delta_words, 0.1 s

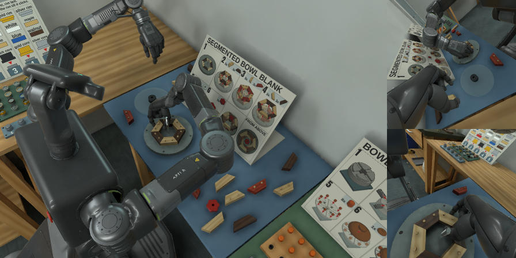R -139 897 714, -7 95 -30, -91 6 40, 19, tips 15 23 124, 15 70 125, 6 45 62, -10 43 56, -22 42 51. L -175 767 957, -1 100 0, -59 0 81, 22, tips 15 -21 124, 15 -72 125, 6 -44 74, -10 -40 66, -21 -39 60. Base. Camera 931, -1 79 61, 100 1 0

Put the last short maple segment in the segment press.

R up 3 tipaway 0 open 1t500499500i500502500m500500502r500499502l501499502 L right 0 close 1t500500500i500500500m500500500r500500499l500500500 B500500500
